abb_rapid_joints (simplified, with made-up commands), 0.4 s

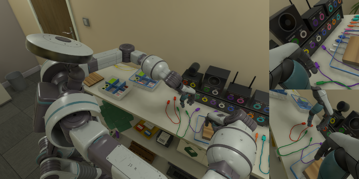R joints 115 70 -90 95 117 -61 -49, 710 -372 152, -2 2 -100, 39 92 1, 45, tips 21 13 153, 21 103 155, 9 54 93. L joints 112 19 -89 101 49 -81 86, 747 -134 133, -2 -8 -100, -100 0 2, 36, tips 22 -30 153, 30 -86 154, 6 -86 154. Torso joints 429. Base. Camera 120 -690 943, 31 69 -65, 89 -44 -5
T_ROB_R: MoveAbsJ [114.7,69.5,-90.3,94.8,117.2,-60.8,-49.4], v10, fine, tool0;
T_ROB_R: g_MoveTo 45.2;
T_ROB_R: Set_thumb [21.4,13.0,153.2];
T_ROB_R: Set_index [21.4,102.7,154.6];
T_ROB_R: Set_middle [8.8,54.5,93.2];
T_ROB_L: MoveAbsJ [111.6,19.4,-89.2,100.9,48.7,-81.2,86.2], v10, fine, tool0;
T_ROB_L: g_MoveTo 36.1;
T_ROB_L: Set_thumb [21.6,-29.8,153.1];
T_ROB_L: Set_index [29.9,-86.4,154.5];
T_ROB_L: Set_middle [5.6,-86.3,154.4];
Set_torso [429.3];
Set_base [0.0,0.0,0.0];

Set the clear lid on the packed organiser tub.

T_ROB_R: MoveAbsJ [112.5,63.1,-91.0,77.1,118.4,-57.7,-45.8], v300, fine, tool0;
T_ROB_R: Set_thumb [21.4,12.7,153.2];
T_ROB_R: Set_index [21.4,103.0,154.6];
T_ROB_R: Set_middle [8.3,54.3,93.2];
T_ROB_L: MoveAbsJ [108.2,11.9,-89.8,85.5,45.4,-74.1,86.0], v300, fine, tool0;
T_ROB_L: g_MoveTo 36.2;
T_ROB_L: Set_thumb [21.7,-30.0,153.1];
T_ROB_L: Set_middle [5.7,-86.3,154.4];
